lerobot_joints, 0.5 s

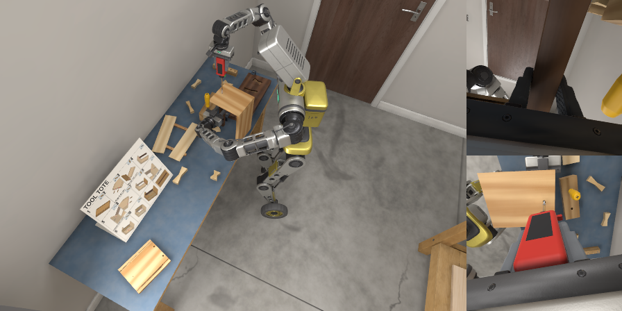R joints 143 19 -110 78 -42 101 -16, 400 -82 465, -1 0 -100, 94 -33 -1, 42. L joints 73 16 -107 65 5 69 62, 395 -90 160, -49 -87 0, 87 -49 0, 32. Torso joints 446. Base. Camera 306 1043 1473, 1 -52 -85, -100 -6 3
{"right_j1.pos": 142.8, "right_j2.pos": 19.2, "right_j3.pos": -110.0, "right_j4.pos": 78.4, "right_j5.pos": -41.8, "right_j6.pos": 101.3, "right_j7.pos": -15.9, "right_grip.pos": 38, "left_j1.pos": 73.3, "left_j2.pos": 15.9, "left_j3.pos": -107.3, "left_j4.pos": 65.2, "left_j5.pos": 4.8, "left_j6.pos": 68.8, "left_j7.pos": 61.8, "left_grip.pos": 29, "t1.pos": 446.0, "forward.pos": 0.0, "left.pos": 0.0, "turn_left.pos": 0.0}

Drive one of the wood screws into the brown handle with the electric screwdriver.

{"right_j1.pos": 142.3, "right_j2.pos": 19.2, "right_j3.pos": -110.1, "right_j4.pos": 79.4, "right_j5.pos": -42.1, "right_j6.pos": 100.2, "right_j7.pos": -15.3, "right_grip.pos": 29, "left_j1.pos": 73.3, "left_j2.pos": 15.9, "left_j3.pos": -107.3, "left_j4.pos": 65.2, "left_j5.pos": 4.8, "left_j6.pos": 68.8, "left_j7.pos": 61.8, "left_grip.pos": 20, "t1.pos": 446.1, "forward.pos": 0.0, "left.pos": 0.0, "turn_left.pos": 0.0}
